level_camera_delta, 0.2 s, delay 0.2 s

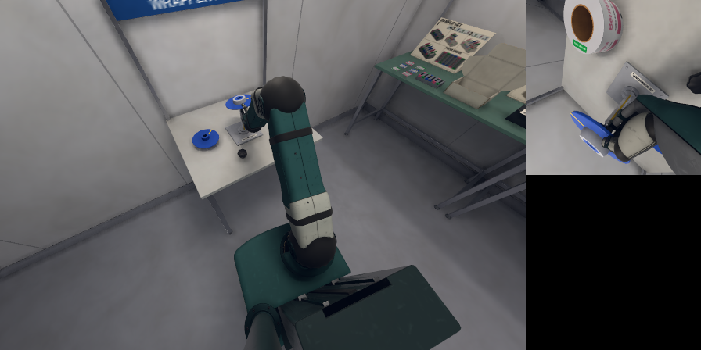R -101 561 793, -40 -16 90, 6 98 20, 1, tips 16 37 123, 21 53 124, 4 54 123. Base. Camera 782, 0 83 55, 100 0 0

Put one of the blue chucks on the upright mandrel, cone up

R500526497502500501499t504532483i498477487m501491496 B500500500
